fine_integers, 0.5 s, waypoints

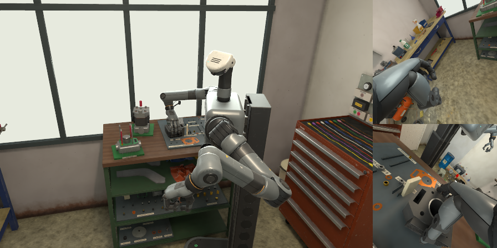R 335 -558 63, -1 -1 -100, -39 92 -1, 96, tips 17 -17 120, 30 111 120, 6 109 123, -18 109 120. L 220 511 284, 0 0 -100, -98 19 0, 10, tips 18 -28 107, 26 -65 109, 6 -44 75, -13 -40 67. Camera 156 1247 957, 5 -90 -43, -100 -6 2
33520,-55829,6252,6197,-30681,200,9600,1725,-1655,11956,2958,11051,12035,560,10915,12346,-1818,10891,12027,22004,51076,28397,19926,-24265,26,1013,1756,-2779,10743,2560,-6502,10905,560,-4382,7462,-1311,-4025,6670

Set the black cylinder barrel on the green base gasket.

33625,-55746,7416,6197,-30694,150,9514,1628,884,12399,2867,9336,12549,560,9672,12450,-1817,10083,12232,22046,51042,28412,19941,-24252,18,1030,1760,-2757,10754,2537,-6513,10867,560,-4387,7419,-1312,-4025,6681
